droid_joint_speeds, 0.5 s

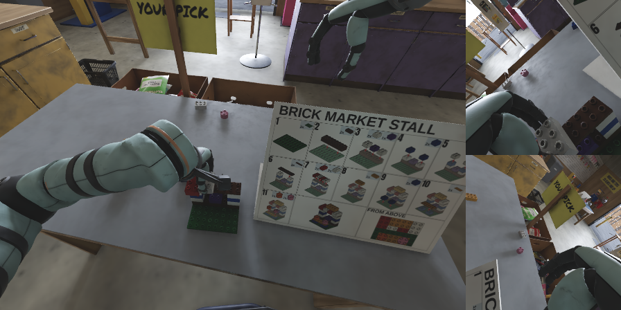R joints 89 68 -27 107 126 -120 73, 520 -198 1122, 0 0 -100, 91 42 0, 52, tips 13 7 104, 18 71 105, 3 71 105. L joints 73 37 -47 129 97 -136 129, 439 30 904, -8 -6 -99, -98 17 7, 42, tips 13 -10 105, 17 -65 105, 3 -65 105. Torso joints 163. Base. Camera 201 -7 1271, 64 -6 -77, -7 -100 2

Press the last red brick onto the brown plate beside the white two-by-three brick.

[0.00, 0.00, 0.00, 0.00, 0.00, 0.00, 0.00, 0.36, 0.000, 0.000, 0.000, 0.000, 0.000, 0.000, 0.000, 0.000, 0.000, -0.11, 0.02, 0.17, -0.06, 0.04, 0.16, -0.18, 0.67, 0.000, 0.000, 0.000, 0.000, 0.000, 0.000, 0.000, 0.000, 0.000, 0.000, 0.000, 0.000, 0.000]
